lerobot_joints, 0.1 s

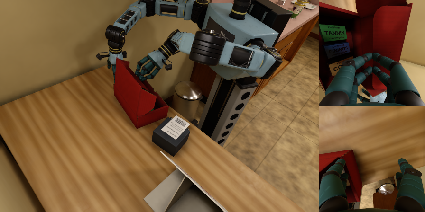R joints 87 41 -96 88 -94 83 -45, 521 -200 872, 1 -5 -100, 5 -100 5, 112, tips 19 -66 131, 19 66 131, -19 67 131, -19 -66 130. L joints 109 3 -110 114 -123 93 125, 449 -24 974, 76 14 -63, 63 11 77, 0, tips 19 6 131, 19 -5 132, -19 -4 131, -19 7 131. Torso joints 667. Base. Camera 714 689 1541, -34 -63 -70, -92 37 11
{"right_j1.pos": 86.7, "right_j2.pos": 40.5, "right_j3.pos": -96.4, "right_j4.pos": 88.0, "right_j5.pos": -94.5, "right_j6.pos": 83.0, "right_j7.pos": -44.8, "right_grip.pos": 100, "right_thumb_x.pos": 18.7, "right_thumb_y.pos": -66.0, "right_thumb_z.pos": 130.7, "right_index_x.pos": 18.6, "right_index_y.pos": 65.8, "right_index_z.pos": 131.2, "right_middle_x.pos": -18.6, "right_middle_y.pos": 66.6, "right_middle_z.pos": 131.3, "right_ring_x.pos": -18.6, "right_ring_y.pos": -66.2, "right_ring_z.pos": 130.3, "left_j1.pos": 108.7, "left_j2.pos": 2.6, "left_j3.pos": -109.7, "left_j4.pos": 114.5, "left_j5.pos": -123.4, "left_j6.pos": 93.1, "left_j7.pos": 125.1, "left_grip.pos": 0, "left_thumb_x.pos": 18.6, "left_thumb_y.pos": 5.6, "left_thumb_z.pos": 131.0, "left_index_x.pos": 18.6, "left_index_y.pos": -5.3, "left_index_z.pos": 131.8, "left_middle_x.pos": -18.6, "left_middle_y.pos": -4.2, "left_middle_z.pos": 131.2, "left_ring_x.pos": -18.6, "left_ring_y.pos": 6.9, "left_ring_z.pos": 131.2, "t1.pos": 667.4, "forward.pos": 0.0, "left.pos": 0.0, "turn_left.pos": 0.0}

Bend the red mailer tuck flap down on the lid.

{"right_j1.pos": 86.4, "right_j2.pos": 39.0, "right_j3.pos": -97.6, "right_j4.pos": 86.9, "right_j5.pos": -95.7, "right_j6.pos": 83.7, "right_j7.pos": -44.8, "right_grip.pos": 100, "right_thumb_x.pos": 18.7, "right_thumb_y.pos": -71.4, "right_thumb_z.pos": 128.3, "right_index_x.pos": 18.6, "right_index_y.pos": 65.7, "right_index_z.pos": 131.4, "right_middle_x.pos": -18.6, "right_middle_y.pos": 66.5, "right_middle_z.pos": 131.4, "right_ring_x.pos": -18.6, "right_ring_y.pos": -48.4, "right_ring_z.pos": 135.3, "left_j1.pos": 108.5, "left_j2.pos": 2.4, "left_j3.pos": -111.0, "left_j4.pos": 114.5, "left_j5.pos": -125.4, "left_j6.pos": 92.7, "left_j7.pos": 125.7, "left_grip.pos": 0, "left_thumb_x.pos": 18.7, "left_thumb_y.pos": -4.8, "left_thumb_z.pos": 126.1, "left_index_x.pos": 18.6, "left_index_y.pos": 12.2, "left_index_z.pos": 122.3, "left_middle_x.pos": -18.6, "left_middle_y.pos": 12.3, "left_middle_z.pos": 122.7, "left_ring_x.pos": -18.6, "left_ring_y.pos": -10.6, "left_ring_z.pos": 122.7, "t1.pos": 666.8, "forward.pos": 0.0, "left.pos": -0.1, "turn_left.pos": 0.0}
